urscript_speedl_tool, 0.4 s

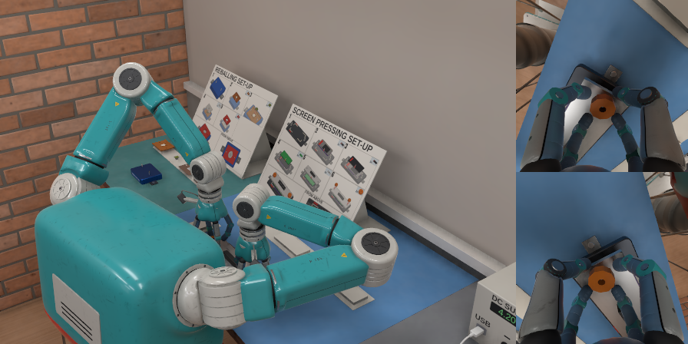R -34 884 1123, -1 100 0, -75 -1 66, 41, tips 0 -27 123, 27 0 123, 0 27 123, -27 0 123. L -141 879 1289, 0 100 0, -33 0 94, 40, tips 0 27 123, 27 0 123, 0 -26 123, -27 0 123. Base. Camera 938, -1 47 88, 100 3 0

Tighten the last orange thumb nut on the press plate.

speedl(in_tool([0.002, 0.000, -0.002, 0.00, 0.00, 0.00]), a=5) # right
rq_move(172) # right
set_thumb([0.000, 0.000, 0.000]) # right
set_index([0.000, 0.000, 0.000]) # right
set_middle([0.000, 0.000, 0.000]) # right
set_ring([0.000, 0.000, 0.000]) # right
speedl(in_tool([-0.001, -0.002, 0.003, 0.00, 0.00, 0.00]), a=5) # left
rq_move(174) # left
set_thumb([0.000, 0.000, 0.000]) # left
set_index([0.000, 0.000, 0.000]) # left
set_middle([0.000, 0.000, 0.000]) # left
set_ring([0.000, 0.000, 0.000]) # left
set_base([0.000, 0.000, 0.000])
